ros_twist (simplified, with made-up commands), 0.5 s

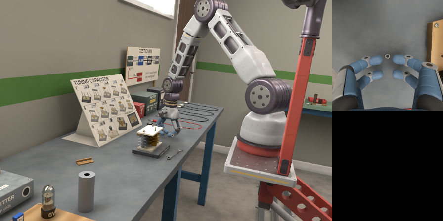R 669 -228 9, 0 0 -100, 97 -23 0, 20, tips 18 -18 130, 18 18 131, -18 18 130, -18 -18 131. Base. Camera 282 1070 442, 29 -93 -22, -94 -32 9

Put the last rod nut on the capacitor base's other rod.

twist: {linear: {x: 0.002, y: -0.001, z: -0.022}, angular: {x: 0.00, y: 0.01, z: 0.10}}
gripper: {position: 0.009}
thumb: {thumb_x: 0.000, thumb_y: 0.010, thumb_z: 0.000}
index: {index_x: 0.000, index_y: -0.010, index_z: 0.000}
middle: {middle_x: 0.000, middle_y: -0.010, middle_z: 0.000}
ring: {ring_x: 0.000, ring_y: 0.010, ring_z: 0.000}
cmd_vel: {linear: {x: 0.000, y: 0.000}, angular: {z: 0.000}}
